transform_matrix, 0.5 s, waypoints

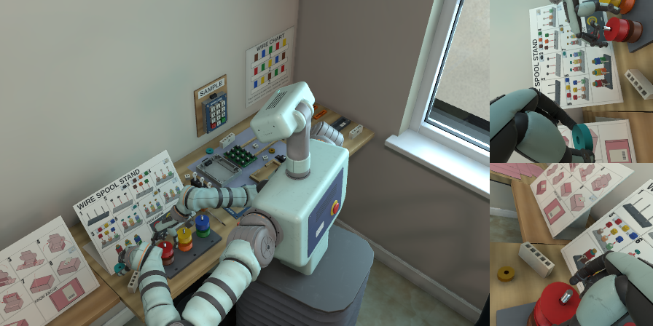R 409 163 97, -16 27 -95, 87 50 0, 40, tips 13 3 105, 12 75 106, 5 37 62. L 391 369 230, 47 38 -80, -63 78 0, 17, tips 12 -18 105, 13 -60 105, 6 -37 56. Base. Camera -379 940 1441, 39 -63 -67, -85 -52 0
right matrix: -0.476 0.865 -0.157 0.409 0.823 0.501 0.268 0.163 0.311 -0.001 -0.951 0.097; gripper: 0.040; thumb: 0.013 0.003 0.105; index: 0.012 0.075 0.106; middle: 0.005 0.037 0.062
left matrix: -0.623 -0.627 0.468 0.391 -0.499 0.779 0.379 0.369 -0.602 0.002 -0.798 0.230; gripper: 0.017; thumb: 0.012 -0.018 0.105; index: 0.013 -0.060 0.105; middle: 0.006 -0.037 0.056
base: 0.000 0.000 0.000

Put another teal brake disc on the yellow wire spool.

right matrix: -0.419 0.899 -0.128 0.419 0.854 0.438 0.279 0.101 0.307 0.008 -0.952 0.140; gripper: 0.031; thumb: 0.013 0.010 0.105; index: 0.012 0.070 0.106
left matrix: -0.738 -0.385 0.555 0.394 -0.305 0.923 0.235 0.301 -0.602 0.004 -0.798 0.205; gripper: 0.002; thumb: 0.014 -0.027 0.103; index: 0.014 -0.052 0.104
